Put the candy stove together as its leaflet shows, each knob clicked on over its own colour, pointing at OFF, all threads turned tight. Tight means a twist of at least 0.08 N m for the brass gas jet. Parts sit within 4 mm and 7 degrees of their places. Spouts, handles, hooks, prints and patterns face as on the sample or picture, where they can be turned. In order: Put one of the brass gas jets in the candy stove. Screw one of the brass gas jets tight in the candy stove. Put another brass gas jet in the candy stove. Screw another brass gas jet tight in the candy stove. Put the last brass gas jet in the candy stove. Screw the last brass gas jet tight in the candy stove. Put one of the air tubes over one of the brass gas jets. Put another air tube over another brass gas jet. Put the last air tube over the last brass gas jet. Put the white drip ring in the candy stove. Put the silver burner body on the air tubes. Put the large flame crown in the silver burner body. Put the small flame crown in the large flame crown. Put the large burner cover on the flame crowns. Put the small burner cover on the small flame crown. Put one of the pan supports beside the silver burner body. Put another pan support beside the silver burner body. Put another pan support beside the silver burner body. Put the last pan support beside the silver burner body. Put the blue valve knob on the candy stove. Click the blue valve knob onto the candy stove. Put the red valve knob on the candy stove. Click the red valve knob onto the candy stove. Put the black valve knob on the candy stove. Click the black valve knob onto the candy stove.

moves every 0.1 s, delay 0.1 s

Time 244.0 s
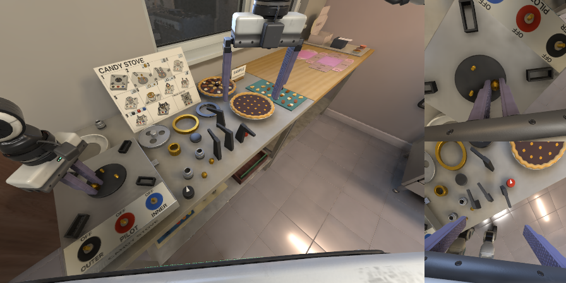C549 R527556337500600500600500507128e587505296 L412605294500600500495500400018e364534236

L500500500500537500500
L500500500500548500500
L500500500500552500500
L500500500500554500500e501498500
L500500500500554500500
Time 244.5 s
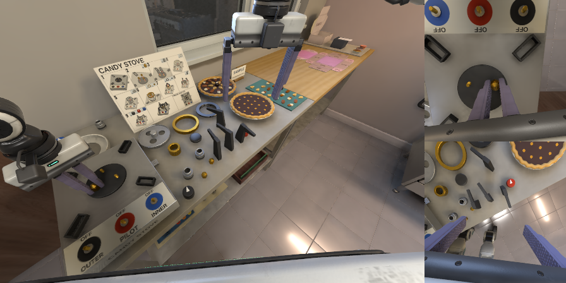C549 R527556337500600500600500507128e587505296 L412605294500600500427500431018e364534236

L500500500500548500500
L500500500500541500500
L500500500500536500500
L500500500500533500500
L500500500500531500500
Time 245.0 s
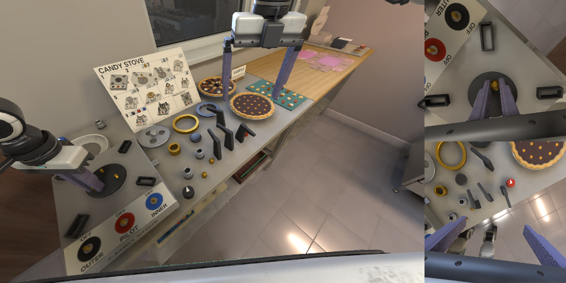C549 R527556337500600500600500507128e587505296 L413605294500600500400500506018e364534236

L500500500500531500500e501497500
L500500500500531500500
L500500500500531500500
L500500500500531500500
L500500500500531500500
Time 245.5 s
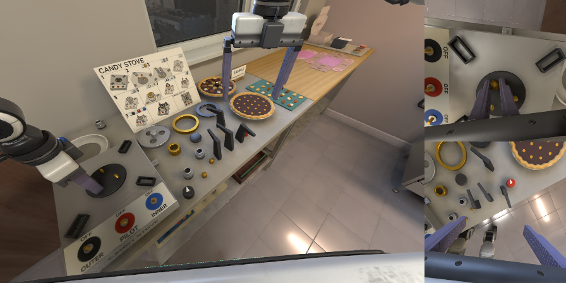C549 R527556337500600500600500507128e587505296 L413605294500600500420500561018e364534236

L500500500500531500500
L499500500500531500500
L499500500500531500500
L499500500500531500500
L499500500500531500500
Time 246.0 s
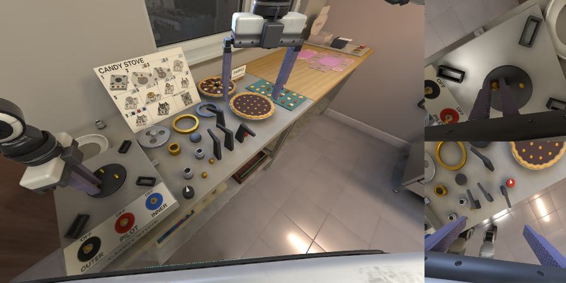C549 R527556337500600500600500507128e587505296 L413605294500600500473500596018e364534236

L499500500500531500500
L499500500500531500500e501497500
Re501504501 L499500500500531500500
L499500500500531500500
L499500500500531500500
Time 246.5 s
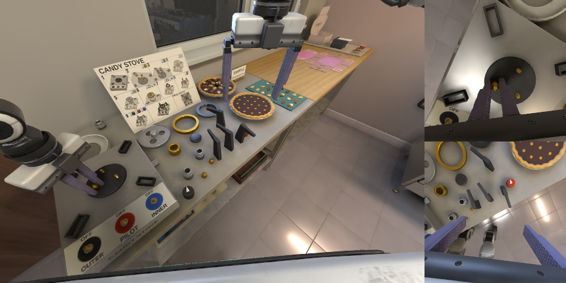C549 R527556337500600500600500507128e587506296 L413605294500600500526500597018e364534236

L499500500500531500500
L499500501500531500500
L499500501500531500500
L499500501500531500500e501497500
L499500501500531500500
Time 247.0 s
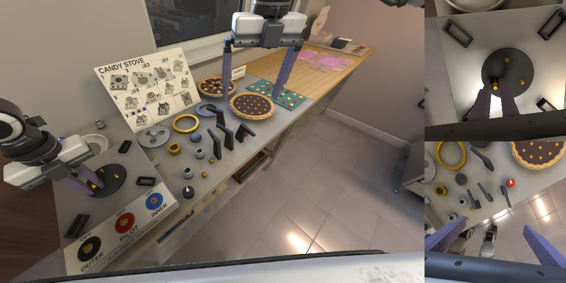C549 R527556337500600500600500507128e587506296 L413605294500600500575500566018e364535236

L500500501500531500500
L500500501500531500500
L500500501500531500500
L500500501500531500500
L500500501500531500500
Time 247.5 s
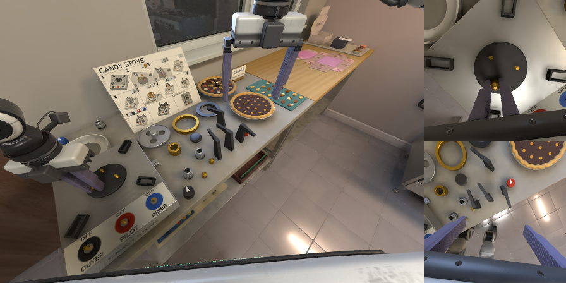C549 R527556337500600500600500507128e587506296 L413605294500600500599500512018e364534236

L500500501500531500500
L500500501500531500500
L500500501500531500500
L500500501500529500500e501496500
L500500501500518500500
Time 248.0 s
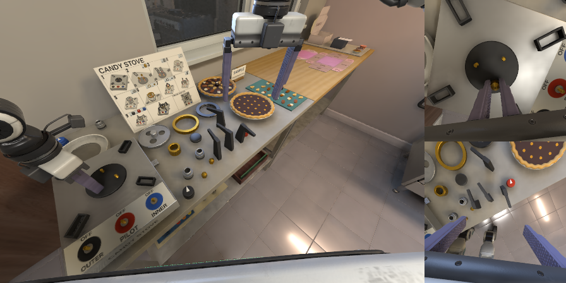C549 R527556337500600500600500507128e587506296 L413605294500600500590500455018e364535236

L500499501500507500500
hold
hold
L500499501500499500513
hold
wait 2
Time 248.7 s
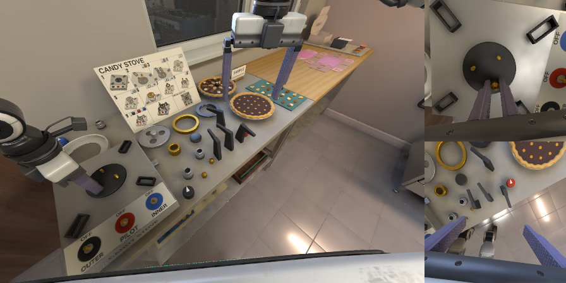C549 R527556337500600500600500507128e587506296 L412605293500600500584500446018e364534236

hold
hold
L500501499500498500500
L500501499500486500500
L500500500500472500500
